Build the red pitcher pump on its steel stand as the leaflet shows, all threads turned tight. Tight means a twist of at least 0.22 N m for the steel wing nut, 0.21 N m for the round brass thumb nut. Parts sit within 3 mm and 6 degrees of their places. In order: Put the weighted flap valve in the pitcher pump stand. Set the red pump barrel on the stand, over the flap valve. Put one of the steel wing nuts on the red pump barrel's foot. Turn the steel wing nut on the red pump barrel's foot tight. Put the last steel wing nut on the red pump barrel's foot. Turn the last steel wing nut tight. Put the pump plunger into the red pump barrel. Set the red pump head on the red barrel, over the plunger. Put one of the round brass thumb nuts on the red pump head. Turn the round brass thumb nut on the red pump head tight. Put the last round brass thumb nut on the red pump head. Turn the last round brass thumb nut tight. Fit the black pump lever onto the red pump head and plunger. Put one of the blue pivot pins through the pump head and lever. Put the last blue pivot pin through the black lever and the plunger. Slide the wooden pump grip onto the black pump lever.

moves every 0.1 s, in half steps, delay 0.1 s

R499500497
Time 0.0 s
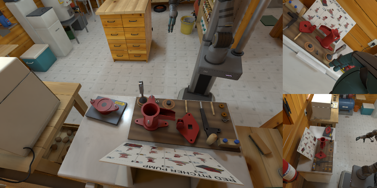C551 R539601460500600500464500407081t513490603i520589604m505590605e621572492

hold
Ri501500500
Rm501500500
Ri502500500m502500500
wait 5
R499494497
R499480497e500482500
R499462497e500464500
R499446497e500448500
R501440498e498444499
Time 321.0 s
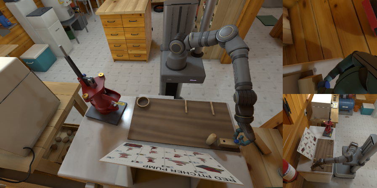C551 R598665305476597490538499407004t513527604i513550605m505537558e597593407

R496442500
R489440500498504499500m500500497
R465436502493512495500
R430430505486526492500
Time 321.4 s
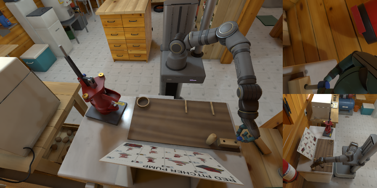C551 R598656305476597489537499407005t513526604i513551605m506537555e597590409

R396420510477540487500m500501498
R368410514470550484500
R356406518467554481500t501513496i502488496
R349406522467556481500t501515495i502485495
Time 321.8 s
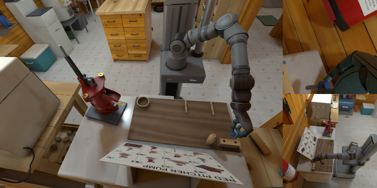C551 R584643306480596483519487403006t513526604i513551605m506538553e595582414

R347410526467556481500t502518494i503483493
R345414531467554481500t502520492i503480491
R343420537465554478500t503523491i504478490e473460531
R340426544465552478500t504525489i502476487e465456530
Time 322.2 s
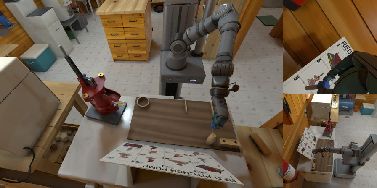C551 R559627309483594470486467407005t513526604i516550605m506538553e591574421

R340430549464552478500
R342434556464550478500t507524490i503476488
R342440562464550476500t507525489
R339452570465548474500
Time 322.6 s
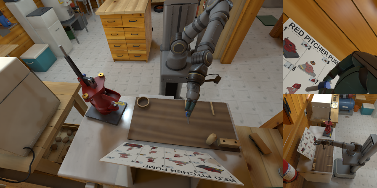C551 R533615316484588455455453424005t511527604i514550605m506538553e582564427

R340464572465546474500i505477489
R343472576465544474500
R344476580463544473500
R345478587461544473500
